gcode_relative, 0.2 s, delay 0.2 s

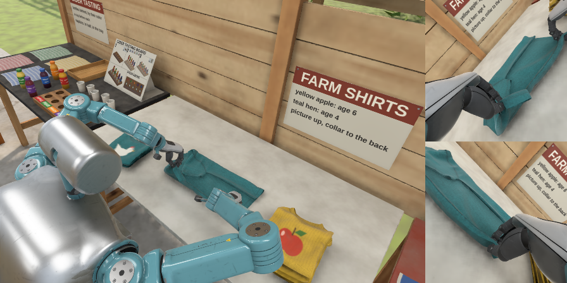R 588 -173 20, 10 1 -99, 99 10 10, 0, tips 17 41 123, 22 55 125, 3 54 124. L 566 120 94, 1 0 -100, -98 20 -1, 0, tips 16 -42 123, 20 -56 125, 4 -53 124. Base. Camera -31 -578 906, 61 51 -60, 67 -74 4

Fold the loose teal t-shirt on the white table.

T1 G91 G1 X2.6 Y0.0 Z4.8 A-0.3 B1.9 C0.1 S0.0
T2 G91 G1 X8.3 Y-0.1 Z-0.1 A0.3 B1.0 C0.9 S0.5
